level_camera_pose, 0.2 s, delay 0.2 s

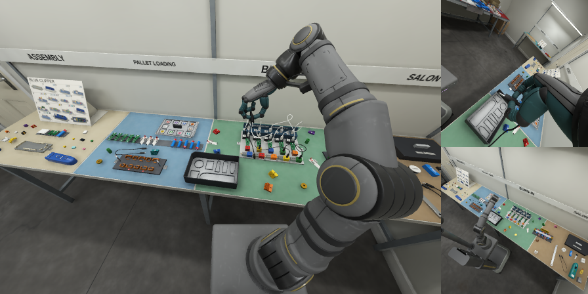R 94 281 368, -1 100 -9, -100 -1 0, 2, tips 15 28 90, 15 47 92, 6 38 52. Base. Head 0 48. Camera 698, 0 74 67, 100 0 0
R524570342499600491400499500002t500500500i500500500m500500500 B500500500 E500500

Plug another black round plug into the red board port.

R524570342499600491400499500000t501507497i501493497 B486480423
